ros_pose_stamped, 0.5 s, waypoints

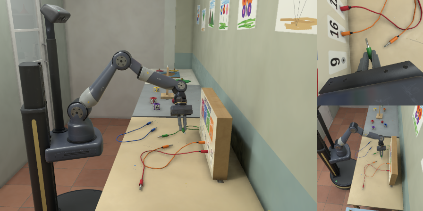R 562 -275 87, -9 -50 -86, -99 17 1, 12. Base. Camera 22 -1516 612, 30 91 -29, 95 -31 1
pose: {position: {x: 0.5624, y: -0.2750, z: 0.0871}, orientation: {x: 0.624, y: -0.736, z: 0.169, w: 0.203}}
gripper: {position: 0.0123}
base: {forward: 0.0000, left: 0.0000, turn_left: 0.000}

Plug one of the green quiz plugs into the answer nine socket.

pose: {position: {x: 0.5631, y: -0.2750, z: 0.1096}, orientation: {x: 0.752, y: -0.603, z: 0.204, w: 0.168}}
gripper: {position: 0.0004}
base: {forward: 0.0000, left: 0.0001, turn_left: 0.000}
